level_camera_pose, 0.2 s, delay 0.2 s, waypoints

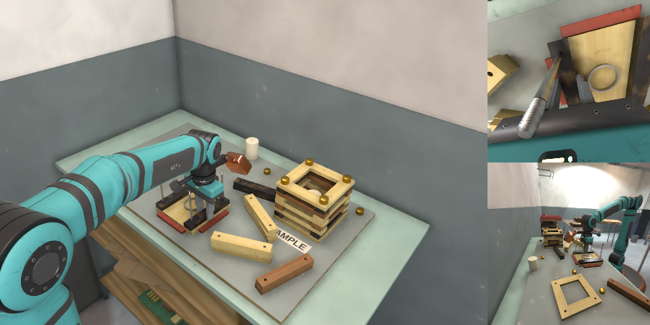R -95 742 823, 0 100 0, -75 0 66, 30. Base. Camera 789, 1 57 82, 100 -2 0
R476686456500600500425500566030 B500500500

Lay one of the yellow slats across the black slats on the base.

R476684456500600500424500565041
